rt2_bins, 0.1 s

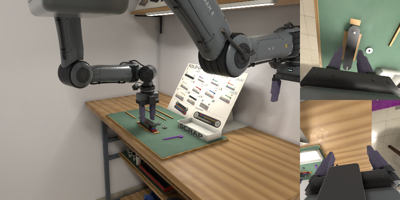R 636 -194 224, 0 0 -100, 0 -100 0, 94. L 369 291 61, 0 1 -100, 100 0 0, 41. Base. Camera -161 -628 452, 49 83 -28, 86 -51 0

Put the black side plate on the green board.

0 128 128 128 128 128 128 0 128 128 127 128 128 128 144 128 128 128
